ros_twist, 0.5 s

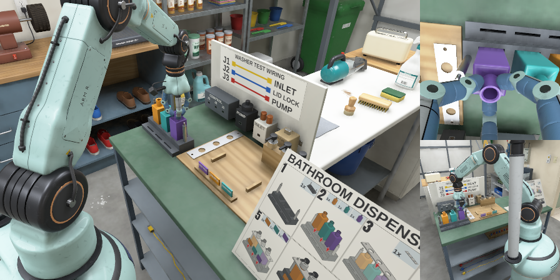R 515 167 134, -1 0 -100, 62 78 -1, 17, tips 0 -16 145, 15 8 145, -14 8 145. Base. Camera -121 -491 679, 63 51 -59, 63 -78 1

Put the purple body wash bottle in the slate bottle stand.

twist: {linear: {x: -0.001, y: 0.000, z: -0.014}, angular: {x: 0.00, y: 0.00, z: 0.00}}
gripper: {position: 0.016}
thumb: {thumb_x: 0.000, thumb_y: -0.026, thumb_z: 0.013}
index: {index_x: 0.032, index_y: 0.023, index_z: 0.019}
middle: {middle_x: -0.030, middle_y: 0.015, middle_z: 0.016}
cmd_vel: {linear: {x: 0.000, y: 0.000}, angular: {z: 0.000}}
